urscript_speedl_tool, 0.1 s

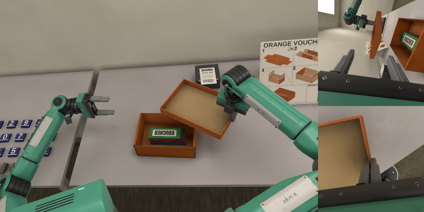R 161 864 637, 0 100 0, 82 0 -57, 2. L -322 835 727, 99 0 -13, 0 100 0, 72. Base. Camera 1070, -10 76 64, 99 14 0

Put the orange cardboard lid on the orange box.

speedl(in_tool([-0.066, -0.270, -0.056, -0.04, 0.00, -0.84]), a=5) # right
rq_move(254) # right
speedl(in_tool([0.000, 0.000, 0.000, 0.00, 0.00, 0.00]), a=5) # left
rq_move(88) # left
set_base([0.000, 0.000, 0.00])
